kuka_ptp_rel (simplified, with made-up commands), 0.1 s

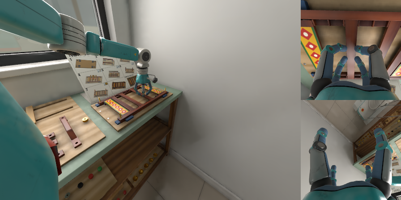R joints 92 30 -51 85 94 -113 -14, 444 -62 394, 0 0 -100, 0 100 0, 126, tips 0 -73 123, 72 0 123, 0 72 123, -72 0 123. L joints 48 55 -55 62 -105 76 -120, 517 453 41, -1 0 -100, -69 -72 0, 29, tips 0 21 122, 21 0 122, 0 -21 123, -22 0 123. Torso joints 535. Base. Head 42 32. Camera 143 59 331, 63 57 -53, 67 -74 0

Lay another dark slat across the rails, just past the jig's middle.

L: PTP_REL {A1 0.02, A2 -0.06, A3 0.19, A4 -0.28, A5 0.29, A6 -0.13, A7 -0.57}
L: GRIP(13.9)
